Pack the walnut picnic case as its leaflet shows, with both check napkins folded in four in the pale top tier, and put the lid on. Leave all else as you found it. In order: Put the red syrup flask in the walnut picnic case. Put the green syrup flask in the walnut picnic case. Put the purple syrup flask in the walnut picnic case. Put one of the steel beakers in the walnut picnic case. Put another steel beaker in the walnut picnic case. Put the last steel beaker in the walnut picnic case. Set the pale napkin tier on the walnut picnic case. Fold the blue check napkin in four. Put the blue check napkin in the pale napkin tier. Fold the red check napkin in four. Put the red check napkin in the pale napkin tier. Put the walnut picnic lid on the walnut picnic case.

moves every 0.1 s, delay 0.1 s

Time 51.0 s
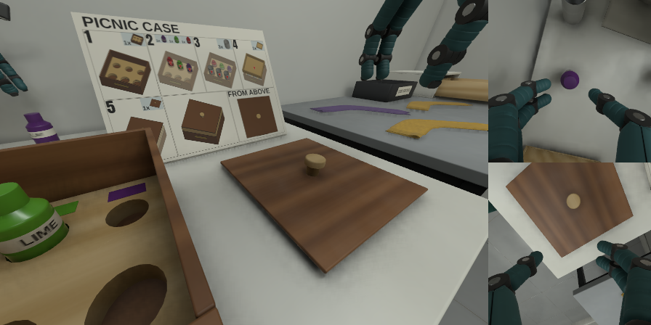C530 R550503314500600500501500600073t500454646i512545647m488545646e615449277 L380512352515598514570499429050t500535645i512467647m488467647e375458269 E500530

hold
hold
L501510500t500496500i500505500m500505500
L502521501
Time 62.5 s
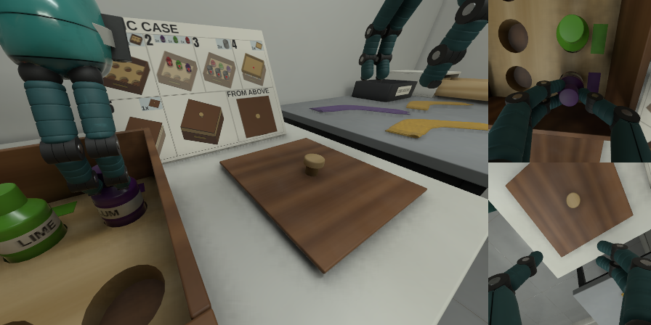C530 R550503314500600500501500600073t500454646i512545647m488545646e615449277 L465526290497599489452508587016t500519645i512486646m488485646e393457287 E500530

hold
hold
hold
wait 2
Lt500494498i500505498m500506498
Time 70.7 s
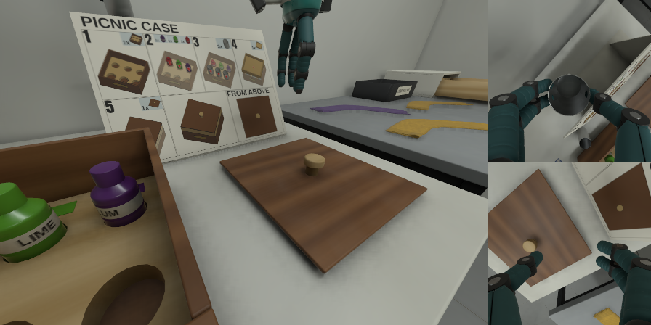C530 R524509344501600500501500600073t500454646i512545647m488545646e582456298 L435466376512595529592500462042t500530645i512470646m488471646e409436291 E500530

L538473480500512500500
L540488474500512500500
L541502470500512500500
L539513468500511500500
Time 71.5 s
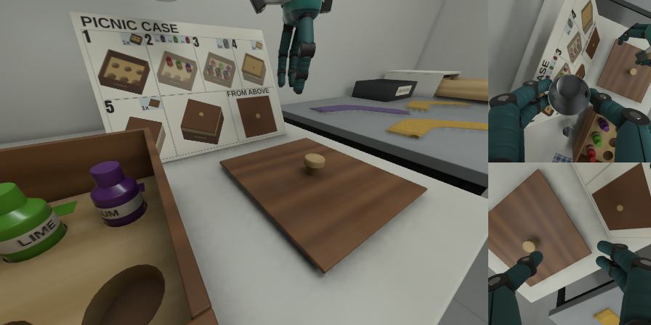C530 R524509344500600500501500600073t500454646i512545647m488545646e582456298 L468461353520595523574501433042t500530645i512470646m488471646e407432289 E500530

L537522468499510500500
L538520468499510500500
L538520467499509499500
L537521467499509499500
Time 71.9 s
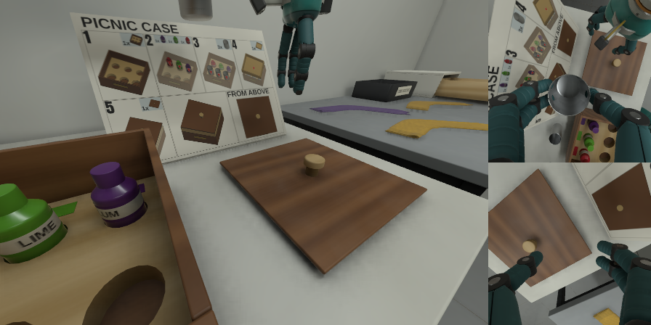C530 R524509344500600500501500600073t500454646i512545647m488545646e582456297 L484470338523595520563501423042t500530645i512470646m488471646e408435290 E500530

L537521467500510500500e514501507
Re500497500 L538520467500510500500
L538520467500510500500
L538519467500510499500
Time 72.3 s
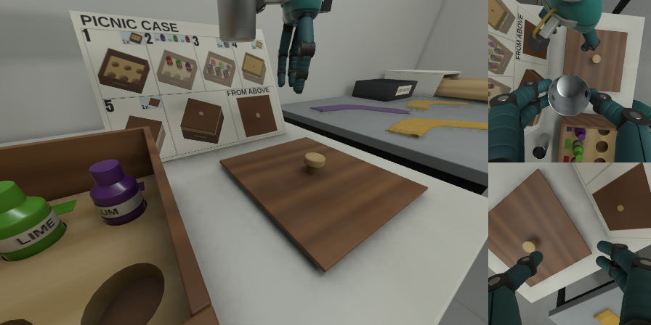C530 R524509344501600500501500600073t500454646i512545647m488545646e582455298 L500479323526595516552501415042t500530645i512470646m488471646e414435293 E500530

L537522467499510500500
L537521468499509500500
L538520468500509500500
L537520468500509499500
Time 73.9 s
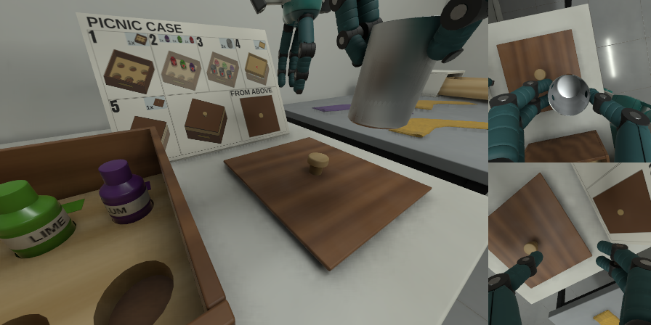C530 R524509344500600500501500600073t500454646i512545647m488545646e583455297 L532498294529595508525500403042t500530645i512470646m488471646e441441300 E500530

B483523517
B480527520
L499499499 B478530523
B476533525
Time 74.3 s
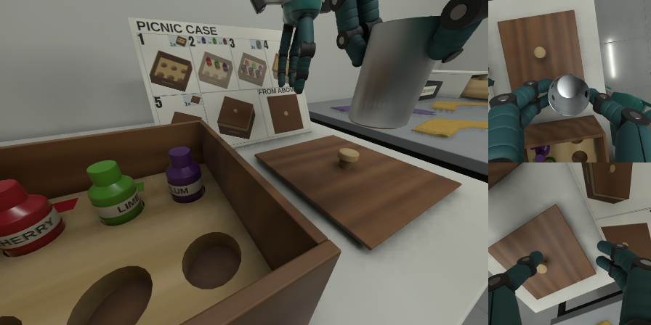C530 R524509344500600500501500600073t500454646i512545647m488545646e585455298 L532498294529595508525500403042t500530645i512470646m488471646e443441301 E500530

B475535526
B474535527
B474535527
B474535527
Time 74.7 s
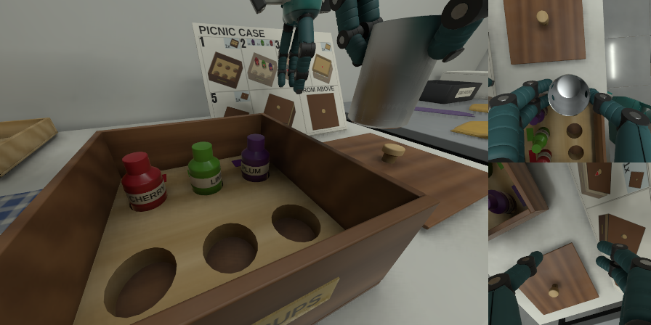C530 R524509344501600500501500600073t500454646i512545647m488545646e585455298 L532498294530595508525500403042t500530645i512470646m488471646e444441302 E500530

Li500509499m500509498 B475533526
B477531524
B480528521
B483524518
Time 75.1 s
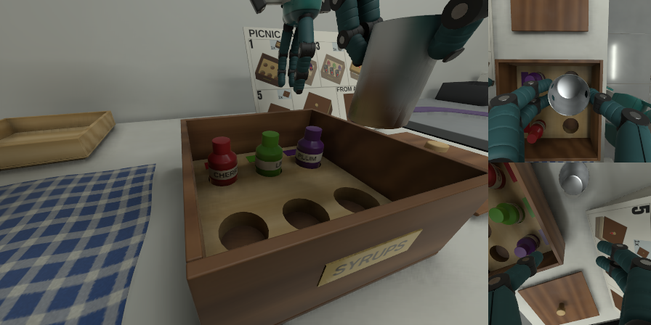C530 R524509344501600500501500600073t500454646i512545647m488545646e585455298 L532497294530595508525500403042t500530645i512470647m488471646e443441302 E500530

B486520515
B489515512
B493510508
hold
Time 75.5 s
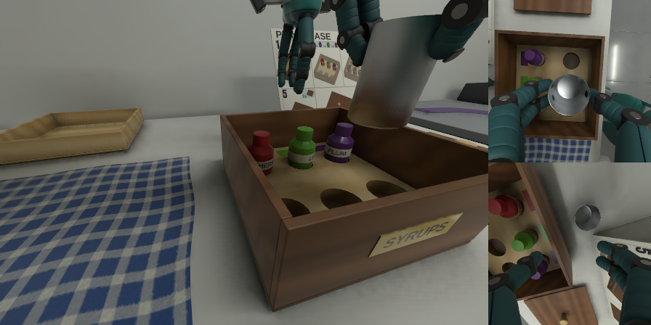C530 R524509344501600500501500600073t500454646i512545647m488545646e583455298 L532497294530595508525500403042t500530645i512470647m488471646e442441301 E500530

hold
hold
hold
hold
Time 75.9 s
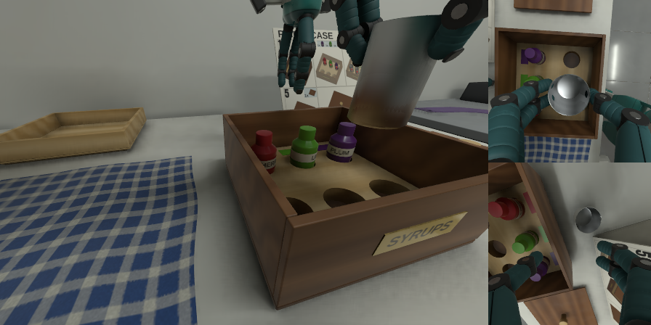C530 R524509344500600500501500600073t500454646i512545647m488545646e582455297 L532498294529595508525500403042t500530645i512470647m488471646e440441300 E500530

L497512498
L497526497500501500500
L498537498
L499541499
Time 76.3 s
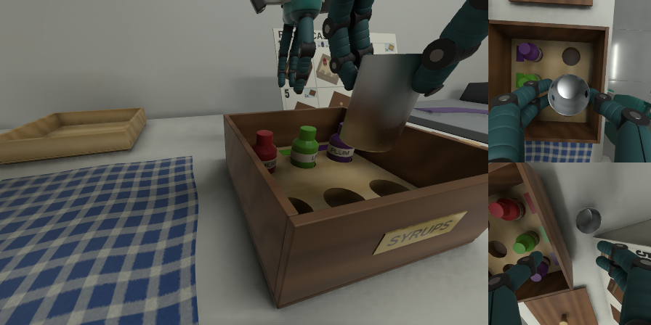C530 R524509344500600500501500600073t500454646i512545647m488545646e582455297 L532505293530595508524500403042t500530645i512470647m488471646e440444301 E500530

L499535499
L500524499
L500512500
hold
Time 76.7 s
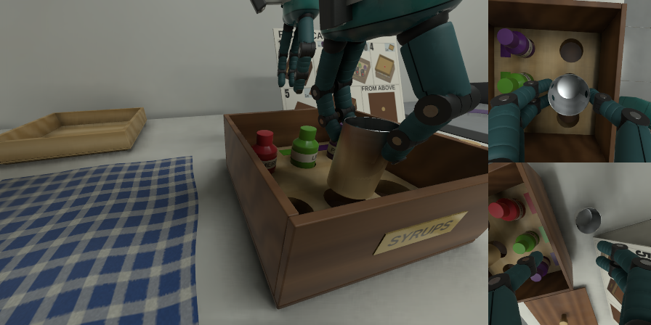C530 R524509344500600500501500600073t500454646i512545647m488545646e582455298 L531518293530595508524500403042t500530645i512470647m488471646e441453302 E500530

hold
hold
L500501499500500499500
L501503499
L501505499
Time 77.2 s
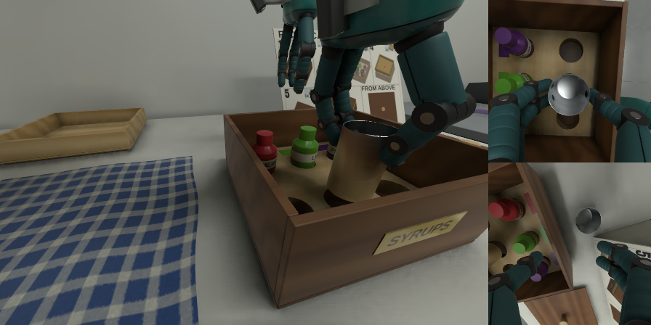C530 R524509344500600500501500600073t500454646i512545647m488545646e582455297 L531519293530595508524500403042t500530645i512470647m488471646e441454302 E500530

L501505499501500499500
L501505499
L500506500
L500506500
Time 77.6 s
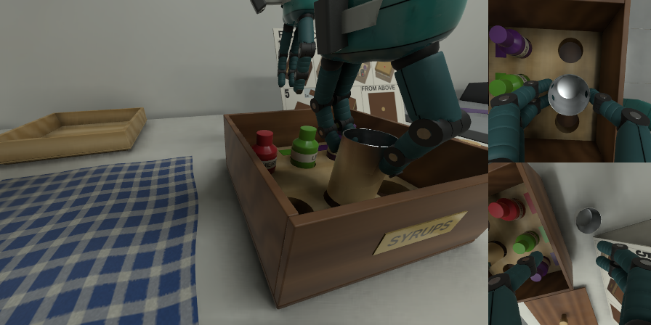C530 R524509344500600500501500600073t500454646i512545647m488545646e582455298 L532521293531595509524501403042t500530645i512470647m488471646e441455302 E500530

L500505500
L500505500
L500506500
L500506500
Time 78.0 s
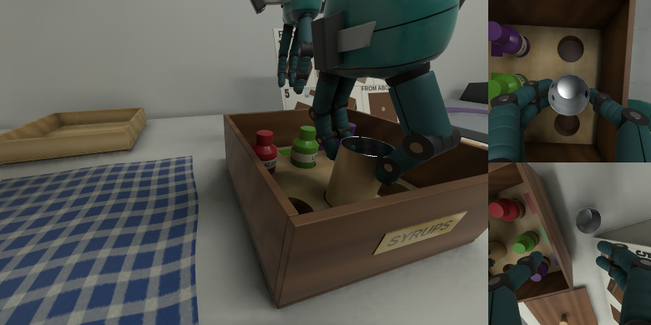C530 R524509344500600500501500600073t500454646i512545647m488545646e582455298 L532524293531595509524501403042t500530645i512470647m488471646e441457303 E500530

L500506500
L500505500
L500505500
L500505500
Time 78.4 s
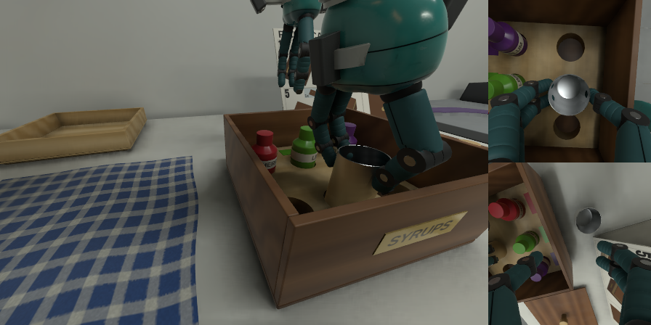C530 R524509344500600500501500600073t500454646i512545647m488545646e582455298 L532526293531595509524501403042t500530645i512470647m488471646e441458303 E500530

L500506500
L500506500
L500506500
L500505500e501499500
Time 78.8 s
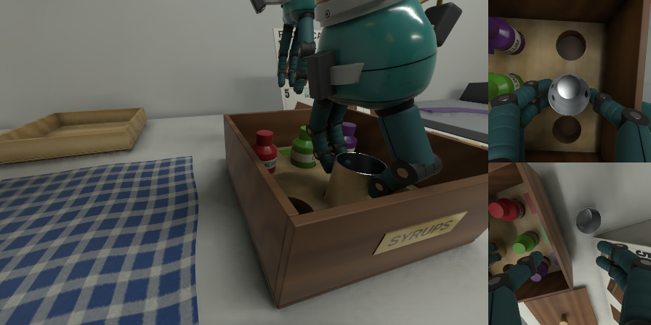C530 R524509344500600500501500600073t500454646i512545647m488545646e582455298 L532529293532595509525501403042t500530645i512470647m488471646e441460303 E500530

L500500500e500500500
hold
hold
hold
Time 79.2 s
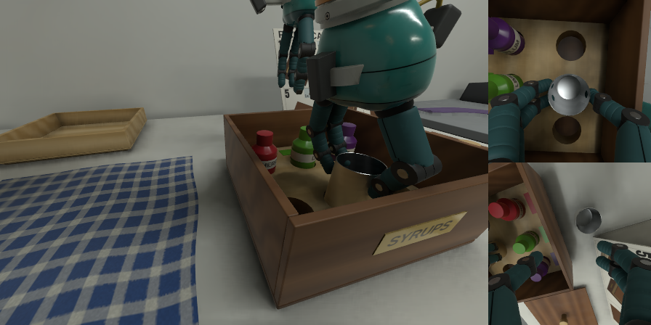C530 R524509344500600500501500600073t500454646i512545647m488545646e582455298 L532529293531595509525501403042t500530645i512470647m488471646e441460303 E500530

hold
L500500500
Lt500491498i500508498m500507498
R496504505 Lt500496499i500503499m500503499
R490510511 L500499500t500501500i500499500m500499500
R485515515 Lt500502500i500498500m500498500
R483517517500501500500 L500498500t500503500i500497500m500497500
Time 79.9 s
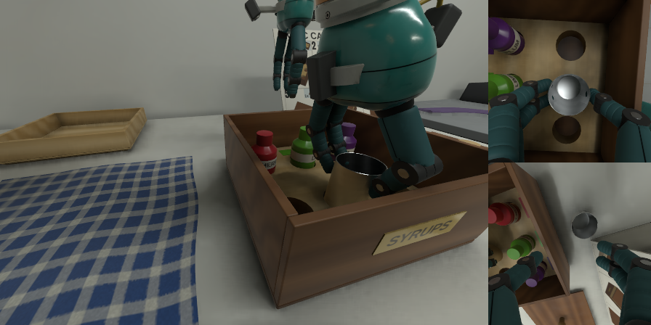C530 R521512347500600500501500600073t500454646i512545647m488545646e579456299 L532529293531595509525501403045t500531645i512469647m488470646e441460303 E500530

R485515515 L500487500t500504500i500496500m500496500
R489510511 L500474500t500510500i500490500m500490500
R494505506501500501500 L491466501t500512500i500488499m500487500
L480464502499499501500
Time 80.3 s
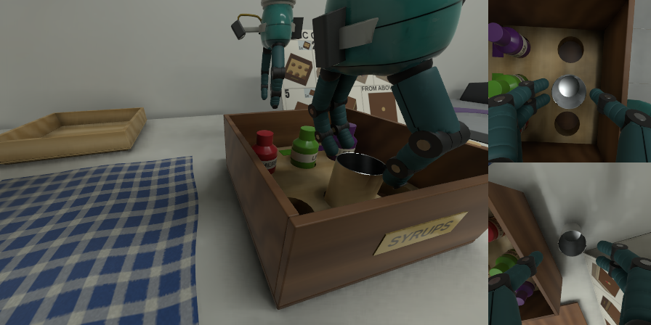C530 R516517353500600499502501600073t500454646i512545647m488545646e570460301 L532521293531595509524501403059t500539645i512462647m488463646e441457303 E500530

L465476504499497502500t500505500i500495500
L453491506499496502500
L447500506498496503500
L446501506498496503500e451496486
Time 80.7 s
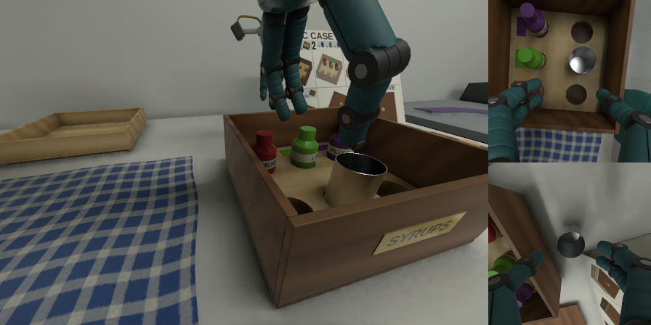C530 R515518353500600500502500600073t500454646i512545647m488545646e569460301 L515513295529595509529500404073t500545645i512455647m488455646e427451301 E500530

L446502506498496503500e450495482
L446502506498496503500e450496478
L446501506498496503500
L446501506499496503500
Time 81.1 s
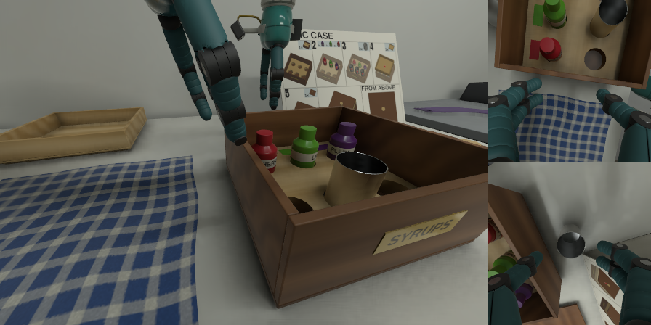C530 R515517353500600500502500600073t500454646i512545647m488545646e570460301 L491513298525597508534499406073t500545645i512455647m488455646e405449293 E500530

L446502506499496503500
L447502506498496503500
L446501506498496503500
L446501506499496503500e467494461
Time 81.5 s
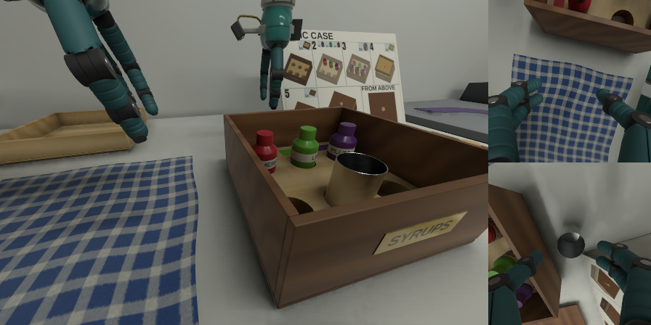C530 R515518353500600500502500600073t500454646i512545647m488545646e570460301 L468514301521598507540498408073t500545645i512455647m488455646e386449279 E500530

L446501506499496502500e472493460
L446502506498496502500e476495461
L446502506498496503500e480497464
L446501506499496503500e484496465
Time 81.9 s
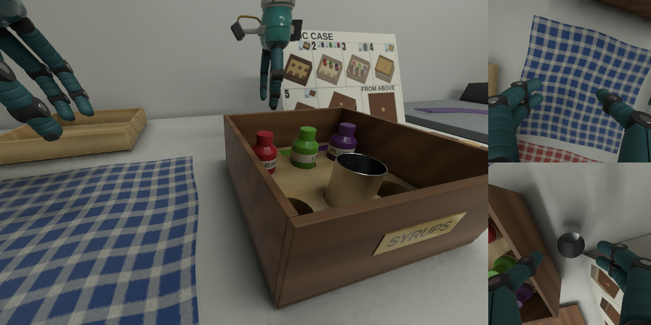C530 R515518353500600500502500600073t500454646i512545647m488545646e570460301 L445515304518598506546498411073t500545645i512455647m488455646e373447262 E500530

L446501506499496503500
L446501505499496503500
L446501506499496503500
L446501506499495503500
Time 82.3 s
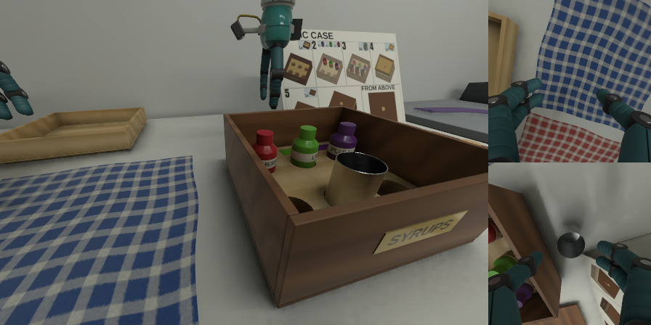C530 R515517353500600500502500600073t500454646i512545647m488545646e570460301 L421515306514599506551498414073t500545645i512455647m488455646e366445248 E500530

L446502506498495503500
L446501506498496503500
L446501506499496503500
L446501505499496503500
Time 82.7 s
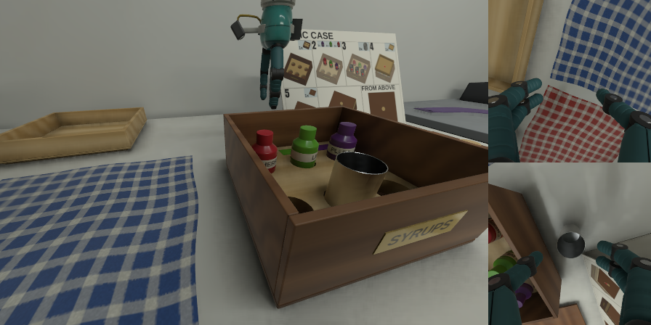C530 R515517353500600500502500600073t500454646i512545647m488545646e570460301 L398515310510599504556498417073t500545645i512455647m488455646e364444239 E500530

L446501505499496503500
L446502506499496503500
L446502506498496503500
L447501506498496503500
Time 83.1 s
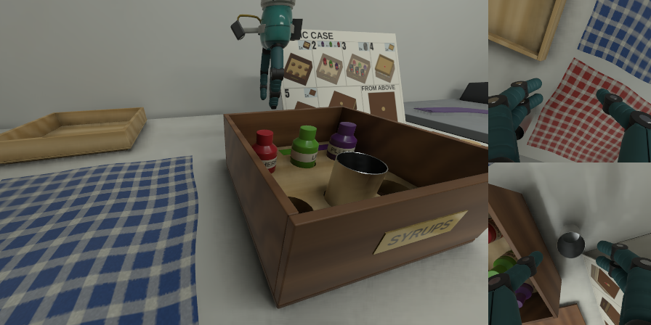C530 R515517353500600500502500600073t500454646i512545647m488545646e570460301 L374516312506600503561499421073t500545645i512455647m488455646e364444237 E500530

L447501506499496503500
L447501505499496503500
L448501505499496503500e503504517
L450501506499496503500
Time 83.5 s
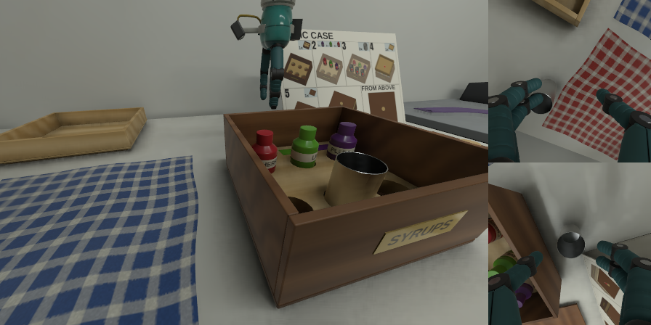C530 R515517353500600500502500600073t500454646i512545647m488545646e570460301 L351517315503600501566499425073t500545645i512455647m488455646e364447241 E500530

L460500505499497503500
L471502502499498503500
L484500502
hold
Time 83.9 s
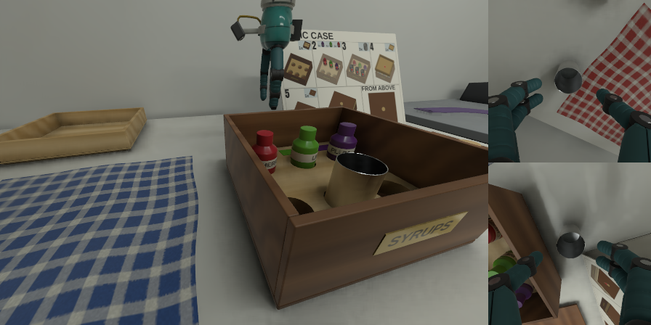C530 R515518353500600500502500600073t500454646i512545647m488545646e570460301 L335517317500600500569500428073t500545645i512455647m488455646e366449249 E500530

hold
hold
R500509501t500502500i500498500m500497500 L503509501t500497500i500502500m500503500
R501518502t500505500i500495500m500495500 L505519501t500495500i500505500m500506500
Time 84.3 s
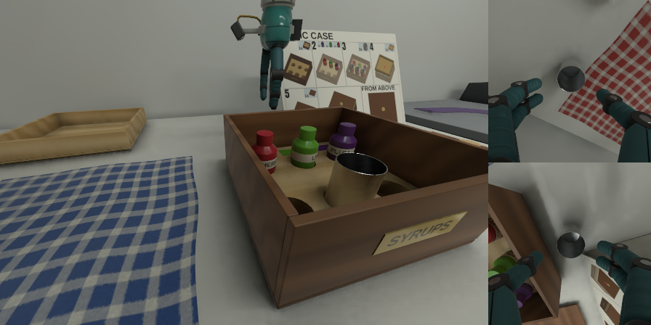C530 R515518353500600500502500600073t500454646i512545647m488545646e569460301 L335517317500600500569500428073t500545645i512455647m488455646e366450249 E500530

R501524502m500495500 L504525501t500495500
R501523501t500505500i500495500m500495500 L501525501t500495500i500505500m500505500
R500520500t500505500i500495500m500495500 L500522500t500495500i500505500m500505500
R500515500t500505500i500495500m500495500 L500516500t500495500i500505500m500505500
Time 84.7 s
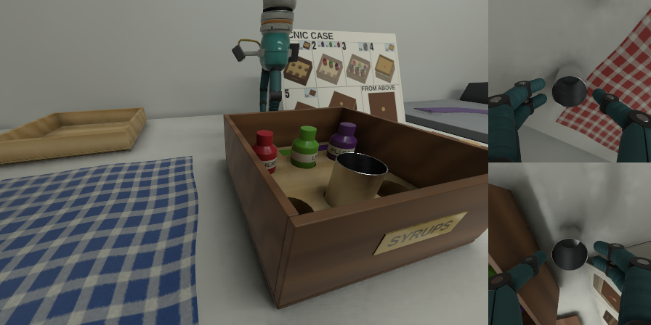C530 R516528353500600500502500600062t500460646i512540647m488539646e569465301 L336528317500600500569500428061t500539645i512460647m488461646e366452250 E500530

R500508500t500505500i500495500m500495500 L500508500t500495500i500505500m500505500
Rt500505500i500495500m500495500 L500503500t500495500i500505500m500505500
Rt500505500i500495500m500495500 Lt500495500i500505500m500505500
Rt500505500i500495500m500495500 Lt500495500i500505500m500505500
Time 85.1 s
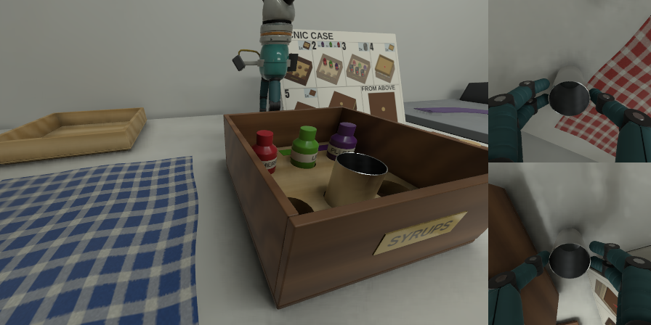C530 R516531354500600500502500600050t500466646i512534647m488533646e569467301 L336531317500600500569500428050t500533645i512466647m488467646e366454251 E500530

Rt500505500i500495500m500495500 Lt500495500i500505500m500504500
Rt500501500i500494500m500495500 Lt500501500i500506500m500499500
Rt500503499i500498499m500499500 Lt500498500i500502500m500501500
Rt500507498i500496499m500496499 Lt500493499i500504499m500505500
Rt500512497i500493498m500494498 Lt500488497i500507498m500508499
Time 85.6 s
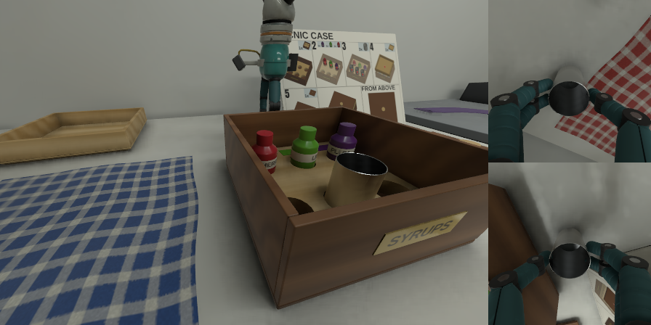C530 R516531354500600500502500600044t500468646i512530647m488529647e569467301 L336531317500600500569500428045t500532646i512470647m488469646e366454251 E500530

Rt500513497i500491498m500492498 Lt500488497i500508498
R500497500 L501497500t500488497i500509498m500509498
R500484500 L503485500i500510498
R500469501m500492498e499480500 L508474499
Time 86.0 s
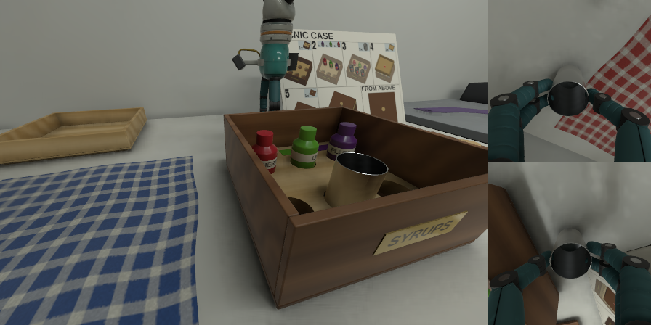C530 R516530353500600500502500600042t500470645i512530647m488529646e569467301 L337530317500600500569500428043t500530645i512470647m488470647e366454251 E500530

R500455501500498499500 L524473497500502500500
R501448498500496499500 L542480496500504499500
R506450490500495500500 L551486495500505499500
R513456480499494500500 L553488494500505500500
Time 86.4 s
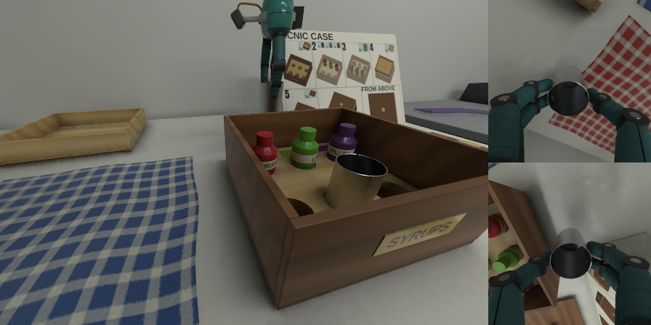C530 R516510353500600500498500600042t500470645i512530647m488529646e569458301 L349520316500600500566500425043t500530645i512470647m488470647e365448245 E500530

R522469468499494500500 L554489494499505500500
R527482458500494500500e547487486 L554490495499505499500
R530492454500495500500 L553490495500505499500
R530497453499496500500 L553489495500505499500
